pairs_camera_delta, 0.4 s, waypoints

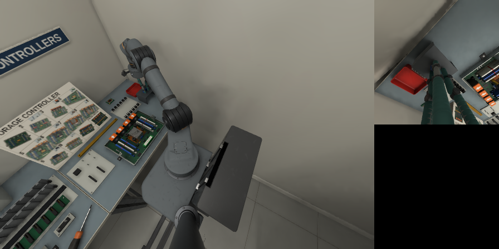R -312 -261 933, 1 52 85, 87 42 -26, 24. Base. Camera 751, 0 -51 -86

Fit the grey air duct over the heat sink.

position x=+0 y=+0 z=+0 grip=-13 | base forward=+0 left=+0 turn_left=+0.0
